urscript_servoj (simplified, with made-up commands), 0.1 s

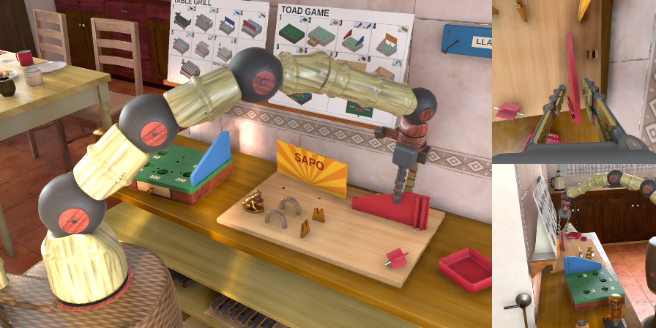R joints 56 50 13 51 15 62 47, 540 -633 113, 23 7 -97, 92 -33 19, 38. Torso joints 159. Base. Camera -698 -598 829, 85 27 -46, 27 -96 -6
servoj([0.9713, 0.8742, 0.2276, 0.8883, 0.2599, 1.0878, 0.8127])
rq_move(182)
set_torso([0.159])
set_base([0.000, 0.000, 0.0000])

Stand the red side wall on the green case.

servoj([0.9580, 0.9166, 0.2218, 0.8618, 0.2344, 1.0978, 0.8394])
set_base([0.000, 0.000, -0.0001])
